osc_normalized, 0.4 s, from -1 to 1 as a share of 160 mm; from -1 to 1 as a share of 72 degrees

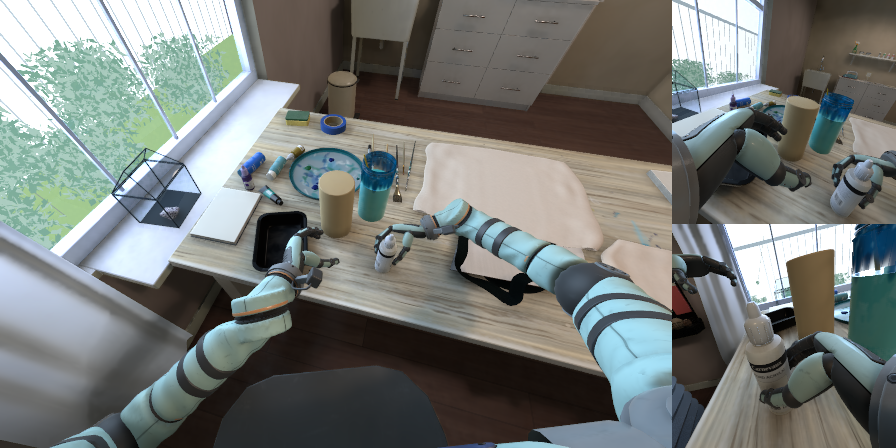R 443 -170 53, -60 59 -54, 70 71 0, 38, tips 14 11 105, 18 61 106, 4 61 106. L 401 -15 177, 36 -75 -56, -92 -40 -6, 60, tips 13 -3 105, 17 -76 105, 3 -76 105. Camera 117 -8 632, 60 -6 -80, -9 -100 1

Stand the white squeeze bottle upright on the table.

[0.023, -0.020, 0.014, 0.000, 0.000, 0.000, -0.22, -0.004, -0.040, 0.001, -0.003, 0.055, 0.002, 0.000, 0.048, 0.001, 0.000, 0.000, 0.000, 0.000, 0.000, 0.000, -0.49, 0.000, 0.000, 0.000, 0.000, 0.000, 0.000, 0.000, 0.000, 0.000]
